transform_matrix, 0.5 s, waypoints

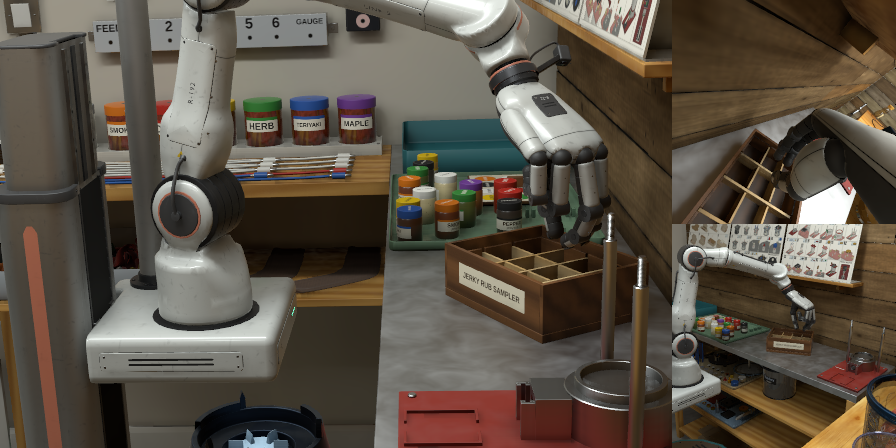R 597 -232 122, 1 5 -100, 54 -84 -4, 17, tips 21 47 177, 33 85 178, 9 86 178, -14 57 94, -30 55 84. Base. Camera 410 -1591 509, -8 96 -26, 100 7 -4
matrix: 0.839 0.545 0.008 0.597 0.544 -0.838 0.047 -0.232 0.033 -0.035 -0.999 0.122; gripper: 0.017; thumb: 0.021 0.047 0.177; index: 0.033 0.085 0.178; middle: 0.009 0.086 0.178; ring: -0.014 0.057 0.094; little: -0.030 0.055 0.084
base: 0.000 0.000 0.000

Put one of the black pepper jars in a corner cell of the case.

matrix: 0.838 0.545 0.010 0.597 0.544 -0.837 0.052 -0.233 0.037 -0.038 -0.999 0.125; gripper: 0.037; thumb: 0.020 0.021 0.180; index: 0.031 0.114 0.182; middle: 0.008 0.068 0.156; ring: -0.014 0.057 0.093; little: -0.030 0.055 0.085
base: 0.001 0.000 0.000
